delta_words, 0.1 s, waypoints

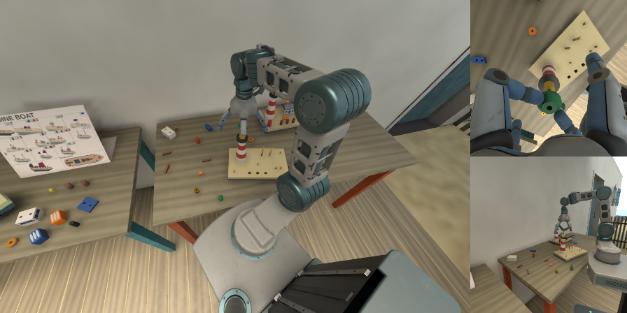R 31 502 507, 0 100 0, -1 0 -100, 30, tips 0 -23 128, 97 0 156, 0 26 128, -98 0 155. Base. Head -35 54. Camera 754, 0 81 58, 100 0 0

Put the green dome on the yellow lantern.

R down 2 tipaway 0 close 15t500503498i501500500m500494496r500500500 B500500500 E501500
